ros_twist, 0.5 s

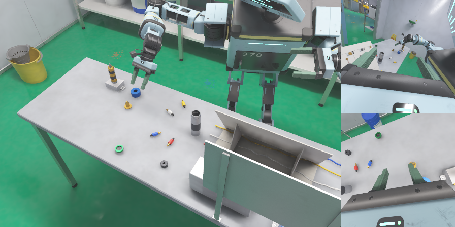R 378 -581 160, 56 -30 -77, -47 -88 0, 55. L 430 70 381, -1 -100 -7, -99 0 14, 110. Camera 1354 -199 1073, -66 -16 -74, -17 98 -6

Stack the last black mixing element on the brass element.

right_twist: {linear: {x: 0.192, y: 0.139, z: -0.043}, angular: {x: -0.02, y: -0.02, z: 0.11}}
right_gripper: {position: 0.055}
left_twist: {linear: {x: 0.000, y: 0.000, z: 0.000}, angular: {x: 0.00, y: 0.00, z: 0.00}}
left_gripper: {position: 0.110}
